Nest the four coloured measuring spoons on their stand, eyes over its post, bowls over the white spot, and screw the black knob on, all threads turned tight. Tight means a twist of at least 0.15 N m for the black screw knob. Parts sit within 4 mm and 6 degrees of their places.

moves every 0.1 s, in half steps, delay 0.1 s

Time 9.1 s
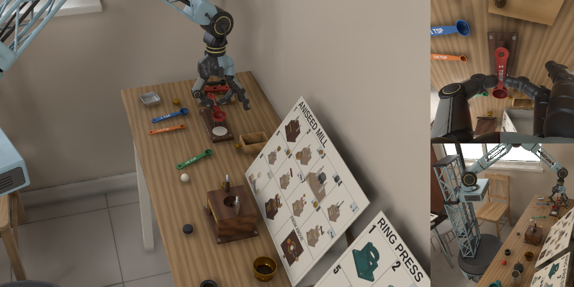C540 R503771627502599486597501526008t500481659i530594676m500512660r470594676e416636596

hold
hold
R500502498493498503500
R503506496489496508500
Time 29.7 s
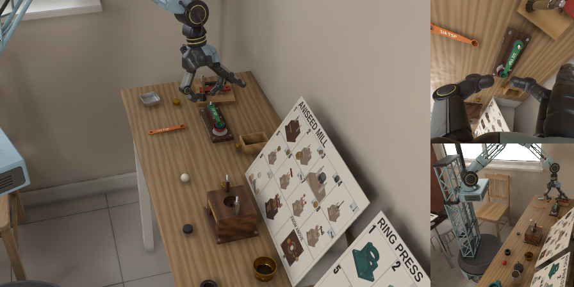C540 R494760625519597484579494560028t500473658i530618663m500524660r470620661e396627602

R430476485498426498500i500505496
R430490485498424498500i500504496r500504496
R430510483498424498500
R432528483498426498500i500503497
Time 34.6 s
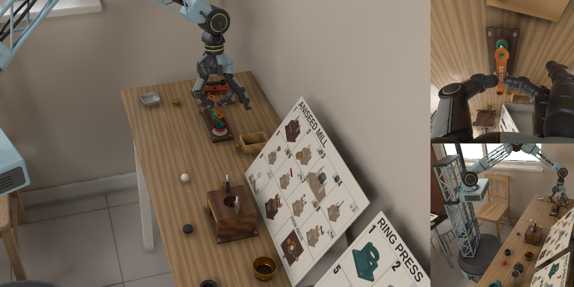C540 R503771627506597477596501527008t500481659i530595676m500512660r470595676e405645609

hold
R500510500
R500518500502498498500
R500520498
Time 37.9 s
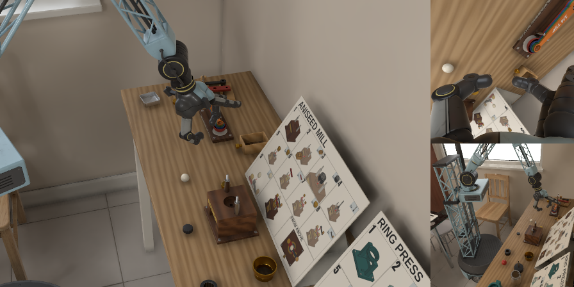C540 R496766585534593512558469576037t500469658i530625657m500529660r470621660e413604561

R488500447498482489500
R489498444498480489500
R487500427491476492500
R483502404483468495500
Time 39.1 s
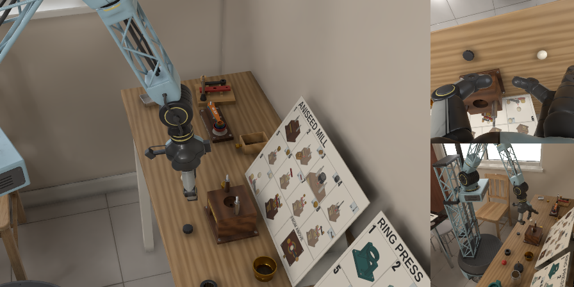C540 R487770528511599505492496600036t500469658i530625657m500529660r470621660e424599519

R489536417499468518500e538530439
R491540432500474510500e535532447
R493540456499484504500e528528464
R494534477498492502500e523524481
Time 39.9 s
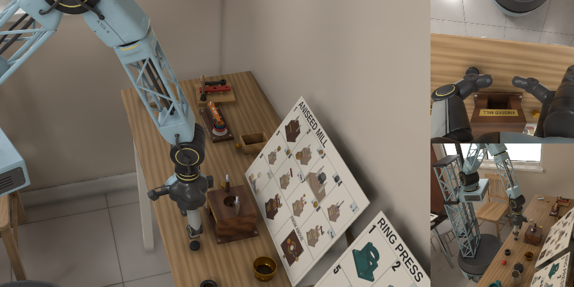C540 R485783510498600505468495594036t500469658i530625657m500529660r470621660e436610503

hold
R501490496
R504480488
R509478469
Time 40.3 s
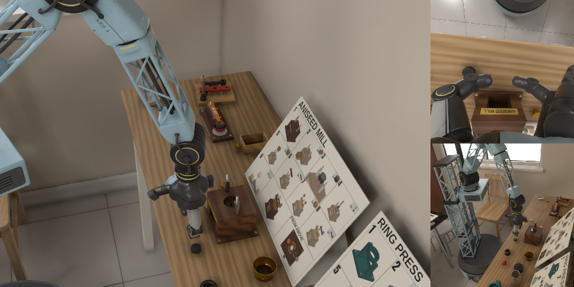C540 R485782509498600505468495594036t500469658i530625657m500529660r470621660e435609503

R516486452
R519500442
R519512444
R515516456
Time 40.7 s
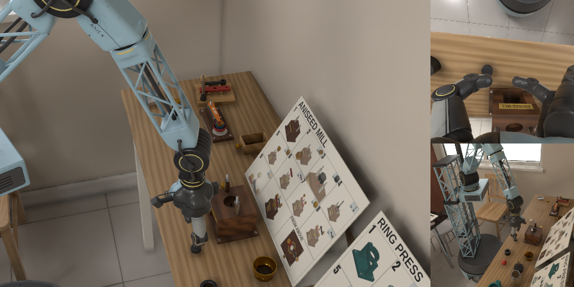C540 R488780499498600505468495595036t500469658i530625657m500529660r470621660e434609497

R511516469
R504514485500500498500
R501510494
R500504498
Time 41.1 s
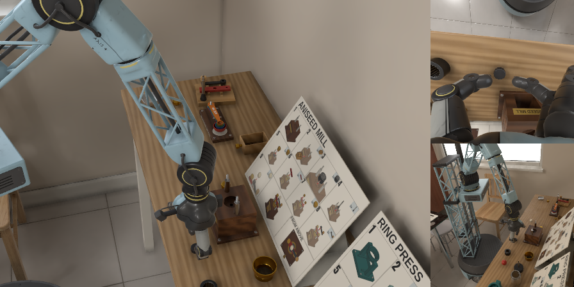C540 R490783493498600505468495594036t500469658i530625657m500529660r470621660e436612492

hold
hold
R500514498t500504500m500496500r500503497
R500526498t500505500m500495500
R500528498m500495500
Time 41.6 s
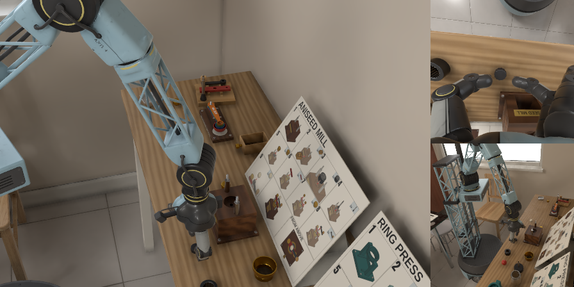C540 R490785493499600505468495595036t500470658i530625657m500529660r470621660e437613491

R500522500t500504500m500495500
R500514500m500495500
Rt500503500m500495500
R500502500t500499499m500498499
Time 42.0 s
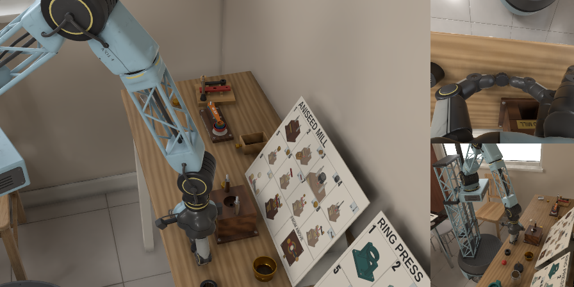C540 R491790492498600505468495595025t500474658i530625657m500523660r470620661e440617491

Rt500501498i500498502m500495497r500502498
Rt500503497i500493506m500492495r500497502
Rt500505497i500491508m500492496r500494505
Rt500506498i500491507m500491497r500493505
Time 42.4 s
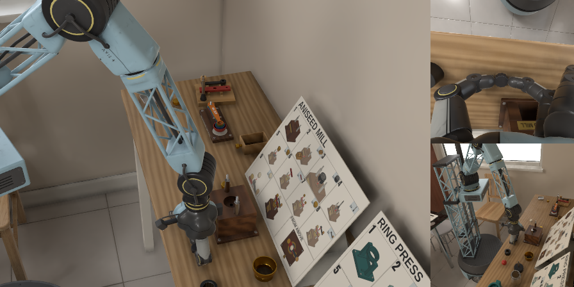C540 R491790492499600505468495595023t500474657i530621661m500520659r470616664e440617491

Ri500492506r500495503
R500490500i500493505r500496503
R498478500i500497502r500494504
R498458500500502500500r500493504
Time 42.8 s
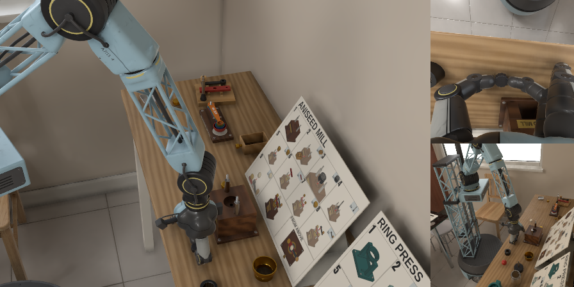C540 R491788492499600505468495595022t500475657i530608670m500520659r470610669e440616491

R500436502i500501499r500497502
R501412504r500498501e448446520
R501396508500502500500r500497501
R503396535500506500500r500498501
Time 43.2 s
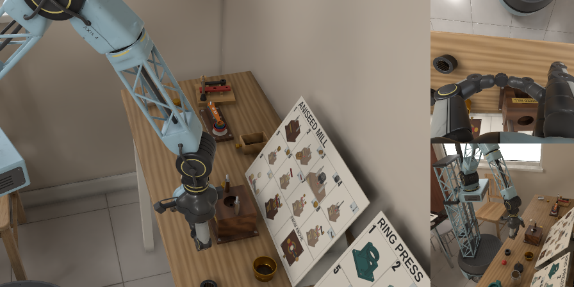C540 R491773493499600505469495595022t500475657i530604673m500520659r470605672e432608493

R504408563498508498500r500497501
R505438594498512489500r500496502
R506468612499516480500
R505488608502516474500r500496502
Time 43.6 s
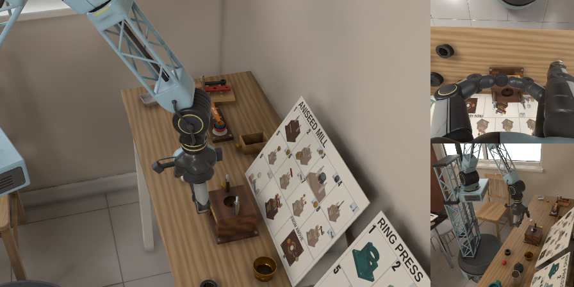C540 R491756509506600504476497597022t500475657i530603673m500520659r470600674e418596503

R503496596502514472500
R502500589504514472500
R503502594509514471500r500498501
R505502596513516472500
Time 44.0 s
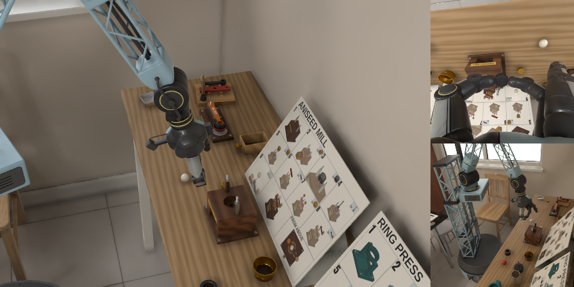C540 R492755530526596505487498599022t500475657i530603673m500520659r470597676e412592516

R506500604516518478500
R506500614519518485500
R507502621519518493500
R509502623518518499500
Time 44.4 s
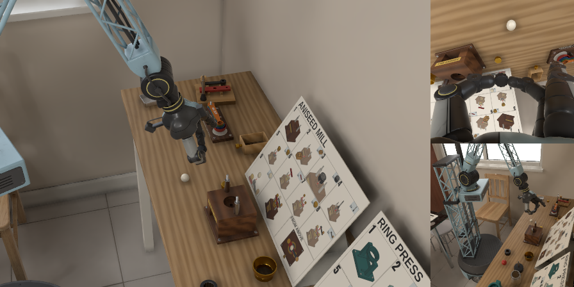C540 R494755554541591512500487599022t500475657i530603673m500520659r470596676e410592528

R511502623518518503500
R511500623517516507500
R511500623516516515500e507522556
R513500624511516522500e508526564
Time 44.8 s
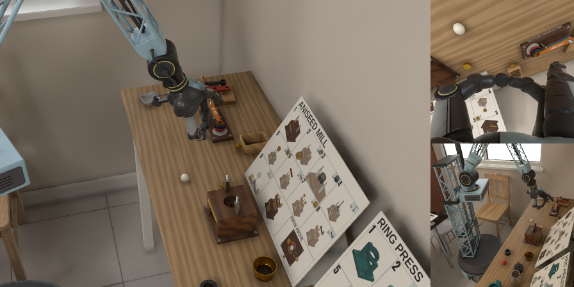C540 R495755581539590518514475596022t500475657i530603673m500520659r470596676e411595542

R513500624503516529500e510534577
R515498624497516534500e515544585
R515498624492516535500e520558590
R515500624489516533500e524570593
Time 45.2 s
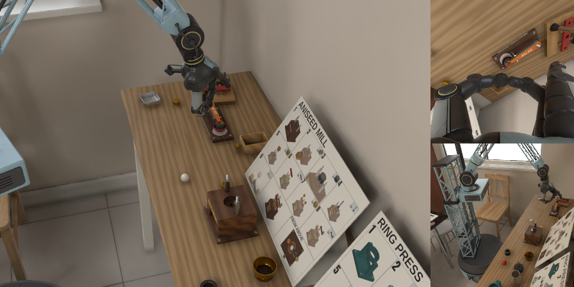C540 R497755608520597514532480593022t500475657i530603673m500520659r470596676e413603559

R513508624488514526500
R511518619491512519500
R507540594496510510500
R505558559499506504500
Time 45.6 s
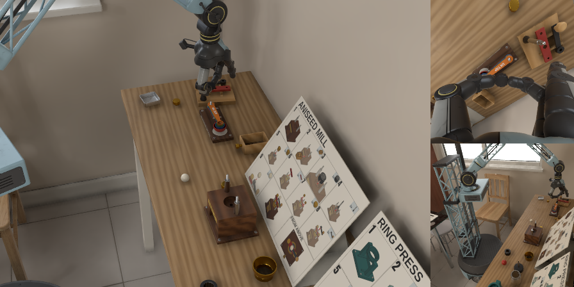C540 R499758635503600505544495590022t500475657i530603673m500520659r470596676e417619579

R502558527
R503550507
R500534498502500498500
R500522498
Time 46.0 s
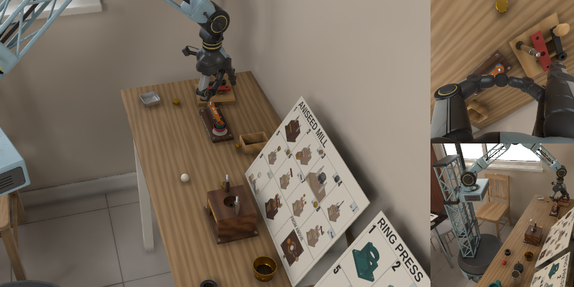C540 R499770640502600504546496589022t500475657i530603673m500520659r470596676e422630586

hold
R500502498
hold
hold
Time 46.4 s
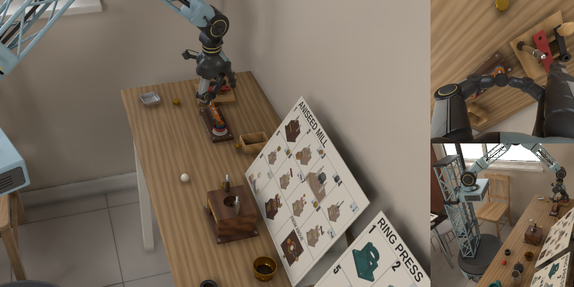C540 R499772640502600505546495589022t500475657i530603673m500520659r470596676e422631586

hold
R498500498500502500500
R495504495
R494506497500500498500
R498508498
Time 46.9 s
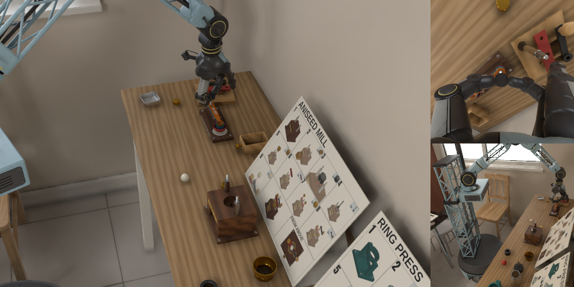C540 R499773639502600505546495588022t500475657i530603673m500520659r470596676e422631586

R500508500
R500508500
R500508500
R500508500
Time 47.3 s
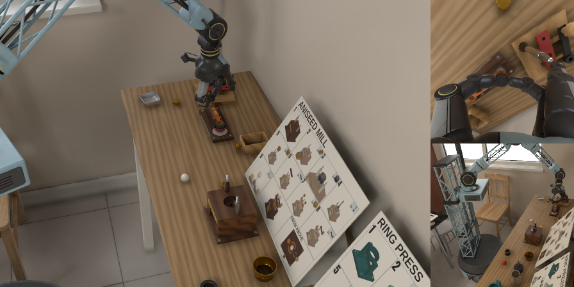C540 R499774639503600505546494589022t500475657i530603673m500520659r470596676e422632587

R500508500
R500506498
R500506498
R500506500
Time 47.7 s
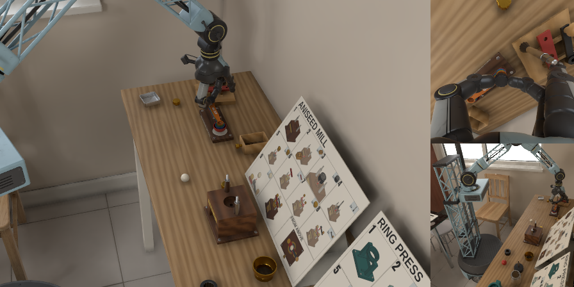C540 R499776639503600505546494589022t500475657i530603673m500520659r470596676e423632587

hold
R498502500
hold
hold
R500500500498524502500
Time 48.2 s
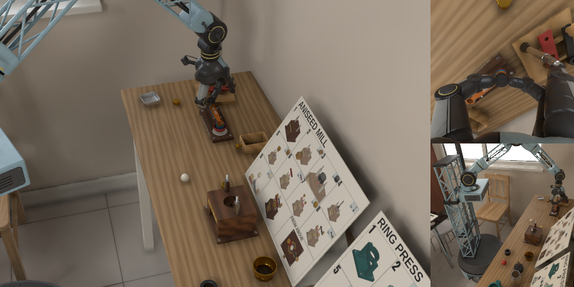C540 R499777639503600505546494589022t500475657i530603673m500520660r470596676e423633587

R498500500498550502500
R498502500500572500500
R498500498500586500500
R498500500498592500500e460516548
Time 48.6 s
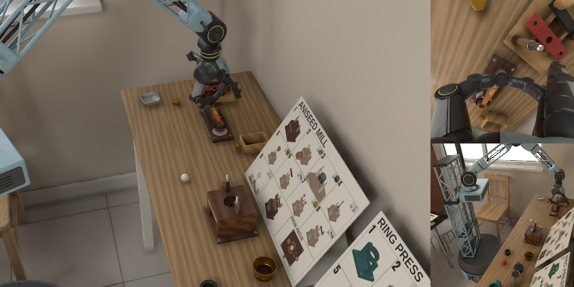C540 R499777639504600503578495562022t500475657i530603673m500521660r470596676e420634591

R500502500498592500500
R500502498498592498500
R500500498498592498500
R500500500498592500500
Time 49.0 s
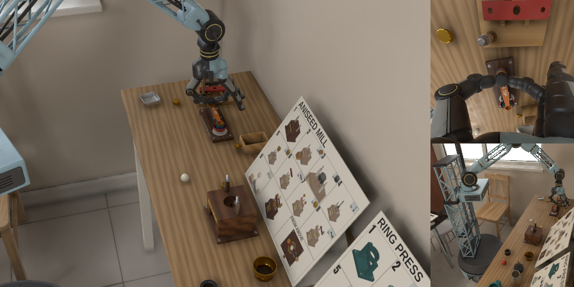C540 R499777639505600499600495498022t500475657i530603673m500520660r470596676e412638600

R500502498500588500500
R500502498500582498500e472528534
R500502498498564498500
R500502500498532500500
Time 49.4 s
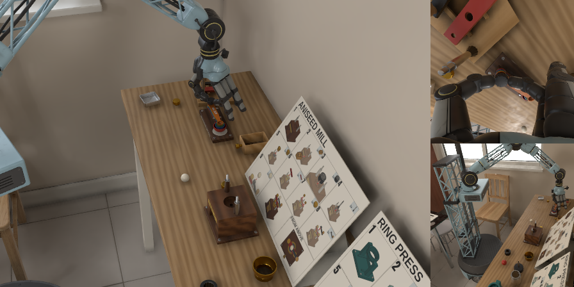C540 R499777639504600496579495439022t500475657i530603673m500520660r470596676e406643608

R500500498500508500500
hold
R500502500
Rt500503499i500503498m500494498
